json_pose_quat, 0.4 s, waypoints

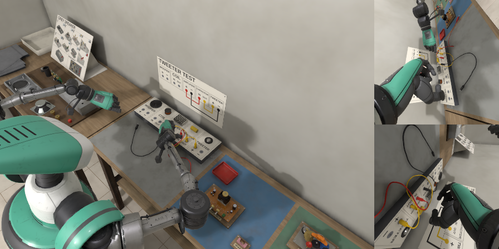R 607 47 941, 79 -5 -61, -1 99 -11, 16, tips 17 25 106, 17 68 108, 7 44 74, -10 41 66, -21 39 60. L 453 303 1021, 50 10 -86, -34 93 -9, 16, tips 17 -25 107, 17 -69 107, 6 -43 74, -10 -40 66, -21 -39 59. Base. Camera 6 -599 1940, 49 47 -73, 70 -72 1
{"right": {"position": [0.607, 0.047, 0.941], "rotation": [0.438, -0.029, 0.897, -0.044], "gripper": 0.016, "thumb": [0.017, 0.025, 0.106], "index": [0.017, 0.068, 0.108], "middle": [0.007, 0.044, 0.074], "ring": [-0.010, 0.041, 0.066], "little": [-0.021, 0.039, 0.060]}, "left": {"position": [0.453, 0.303, 1.021], "rotation": [0.263, -0.180, 0.948, 0.002], "gripper": 0.016, "thumb": [0.017, -0.025, 0.107], "index": [0.017, -0.069, 0.107], "middle": [0.006, -0.043, 0.074], "ring": [-0.010, -0.040, 0.066], "little": [-0.021, -0.039, 0.059]}, "base": [0.000, 0.000, 0.000]}

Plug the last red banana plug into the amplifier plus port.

{"right": {"position": [0.548, -0.057, 0.943], "rotation": [0.213, -0.134, 0.967, -0.051], "thumb": [0.017, 0.025, 0.107]}, "left": {"position": [0.453, 0.302, 1.021], "middle": [0.006, -0.044, 0.074], "little": [-0.022, -0.040, 0.059]}}
